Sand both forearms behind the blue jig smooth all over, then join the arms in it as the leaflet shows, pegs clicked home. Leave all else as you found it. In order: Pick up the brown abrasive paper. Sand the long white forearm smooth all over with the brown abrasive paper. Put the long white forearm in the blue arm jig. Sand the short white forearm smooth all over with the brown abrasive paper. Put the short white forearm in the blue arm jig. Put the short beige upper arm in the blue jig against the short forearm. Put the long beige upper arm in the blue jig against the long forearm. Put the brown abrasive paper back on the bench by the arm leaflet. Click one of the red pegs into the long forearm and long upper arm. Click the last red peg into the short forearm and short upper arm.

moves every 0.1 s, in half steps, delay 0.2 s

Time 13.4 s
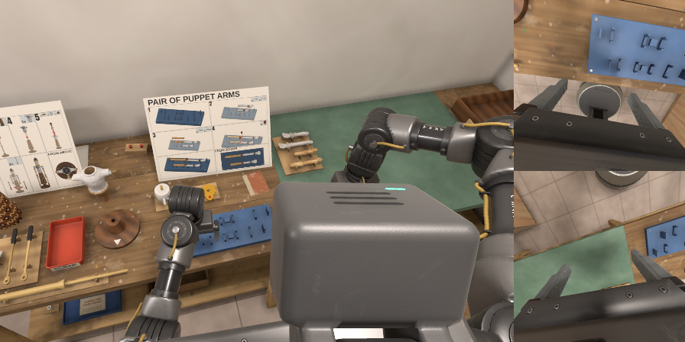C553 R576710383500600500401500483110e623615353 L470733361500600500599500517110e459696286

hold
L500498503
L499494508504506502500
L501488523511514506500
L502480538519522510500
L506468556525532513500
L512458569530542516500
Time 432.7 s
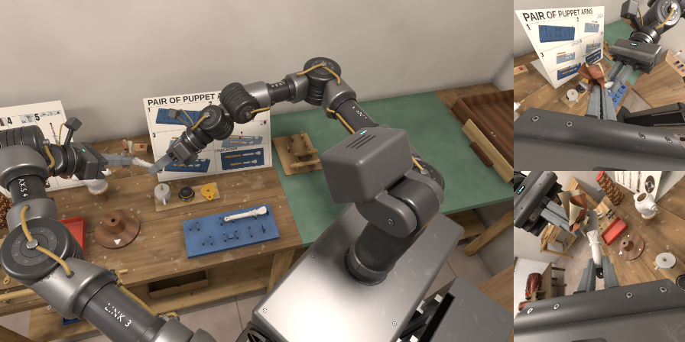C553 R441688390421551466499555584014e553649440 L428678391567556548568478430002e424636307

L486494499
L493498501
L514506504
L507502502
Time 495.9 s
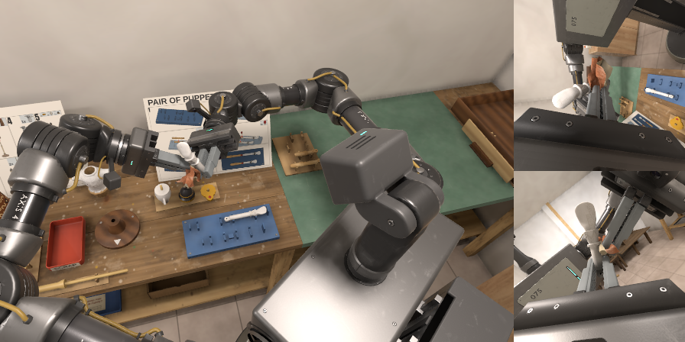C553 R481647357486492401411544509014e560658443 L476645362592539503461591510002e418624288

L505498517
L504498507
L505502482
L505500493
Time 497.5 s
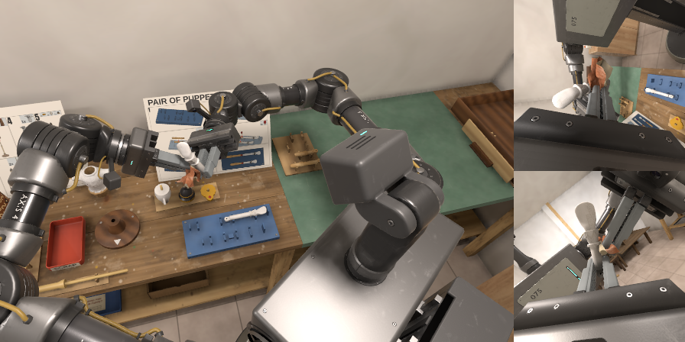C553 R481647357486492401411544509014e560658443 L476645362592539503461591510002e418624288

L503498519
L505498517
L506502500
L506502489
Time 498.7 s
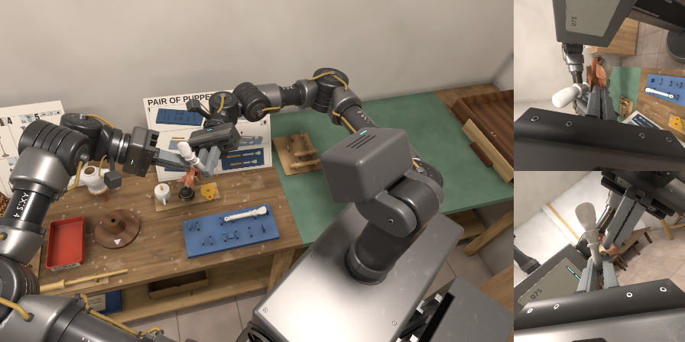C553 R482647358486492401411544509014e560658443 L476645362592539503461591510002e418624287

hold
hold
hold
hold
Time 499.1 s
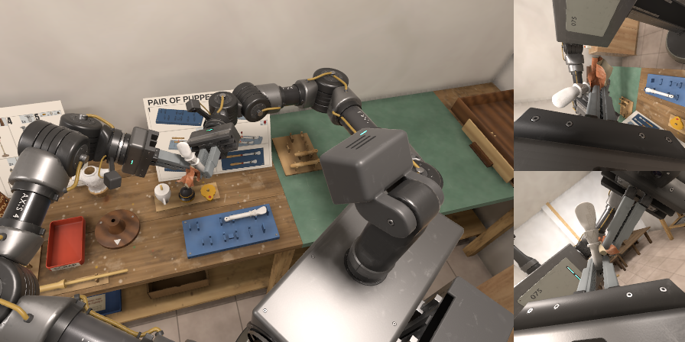C553 R482647357486492401411544509014e560658443 L476645362592539503461591510002e418624287

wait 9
L487508501
L474514501
L472508501499500496500
L483494499501502492500
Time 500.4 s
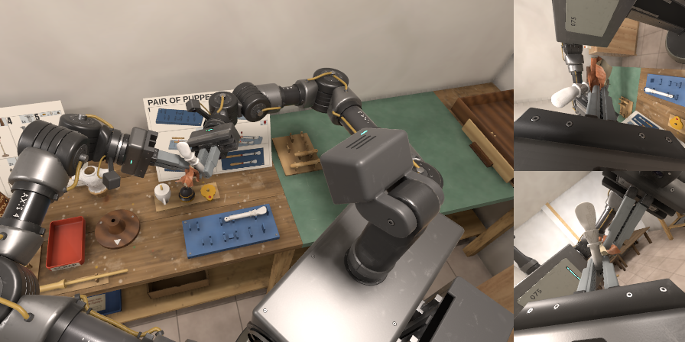C553 R481648358486492401411544509014e560658443 L474646362592539503461591510002e418624287

L490486498501502489500
L496484498501502489500
L509490498
L521496500
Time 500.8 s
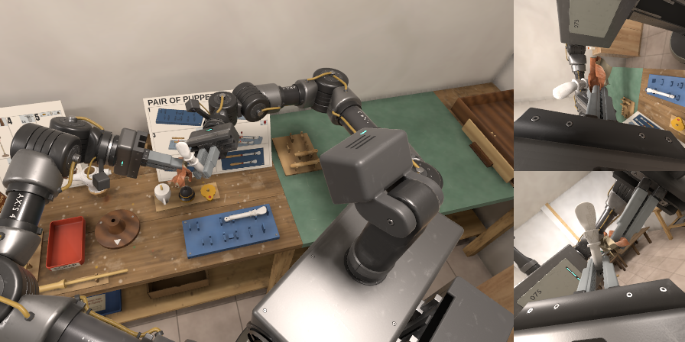C553 R481648358486492401411544509014e560658443 L471644362594533502467594511002e417626287

L521500500500500497500
hold
hold
hold
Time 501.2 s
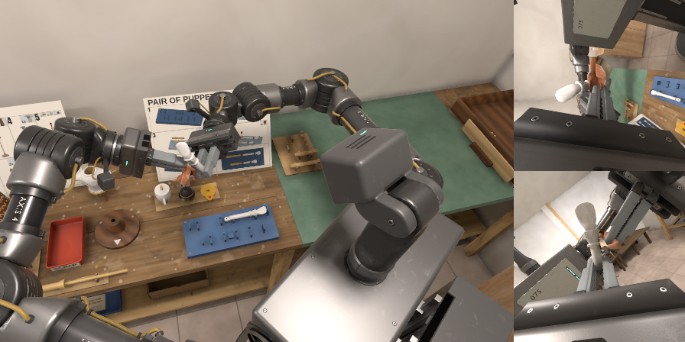C553 R481648358486492401411544509014e560658443 L474644362595531502469594511002e416629287

L502500499
L503500500
L504498507
L504498510
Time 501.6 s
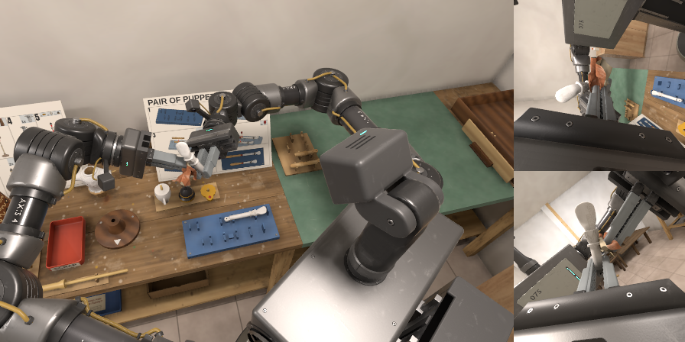C553 R481648358486492401411544509014e560658443 L474644361595531502469595511002e416629287

L503500492
L503500473
L502498493
L503494524
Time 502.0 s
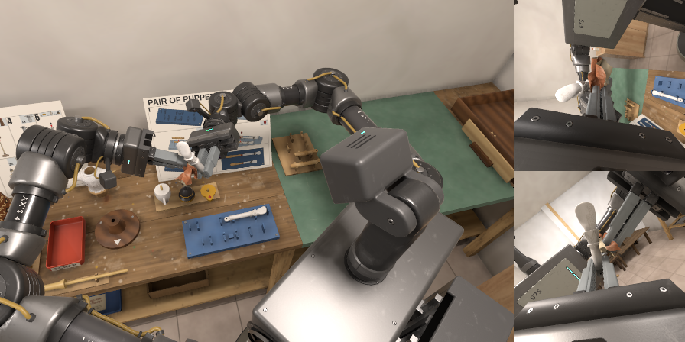C553 R481648358486492401411544509014e560658443 L475644361595531502469594510002e416630286

L502498511
L505502482
L504500489
L500494516
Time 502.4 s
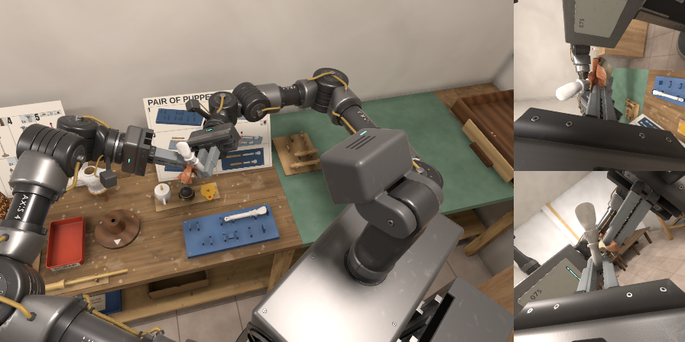C553 R482648358486492401411544509014e560658443 L475644362595531502469594510002e416629286

L501496507
L504502483
L505500493
L500496518
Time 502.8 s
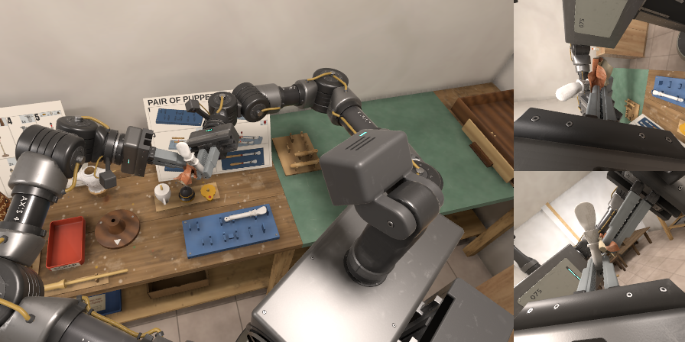C553 R482647358486492401411544509014e560658443 L475644361595531502469594510002e416630286

L501496507
L503502482
L503500492
L500496518
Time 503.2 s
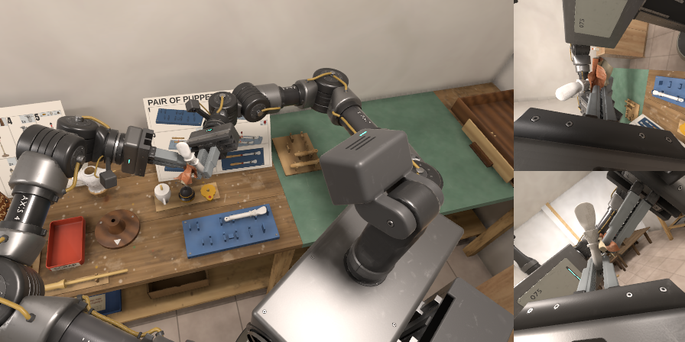C553 R482647358486492401411544509014e560658443 L475644361595531502469594510002e416629286

L502496509
L505502482
L503500492
L500496518
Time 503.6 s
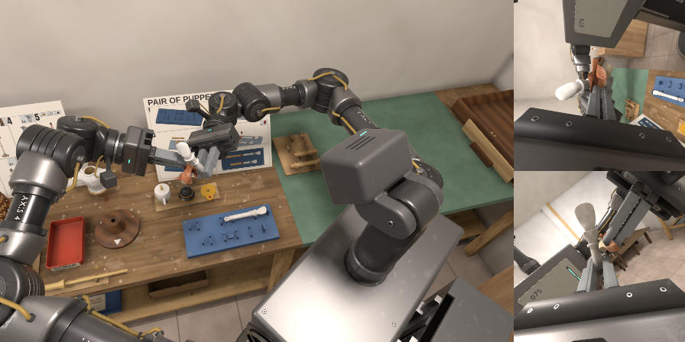C553 R482647358486492401411544509014e560658443 L476644361595531502469594510002e416630286

L501496507
L504502480
L503500492
L500494518
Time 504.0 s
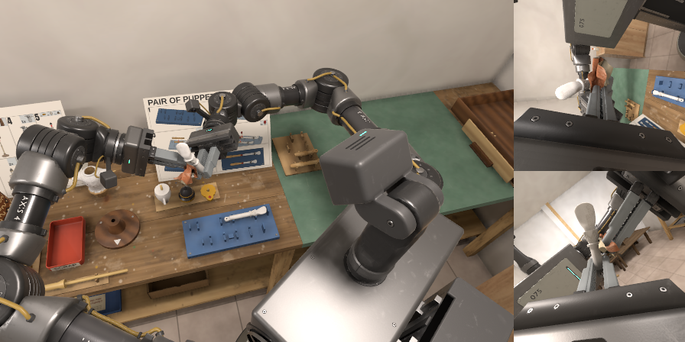C553 R482647358486492401411544509014e560658443 L476644361595531502469594510002e416630286

L502496509
L505502482
L503500492
L500494518
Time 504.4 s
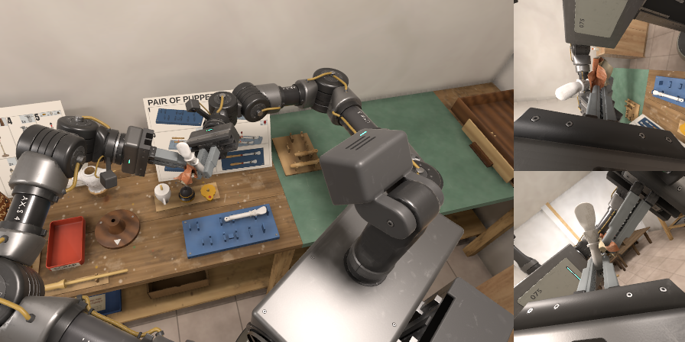C553 R482647358486492401411544509014e560658443 L476644361595531502469594510002e416630286

L501496507
L504502483
L505500493500500500500
L500494518
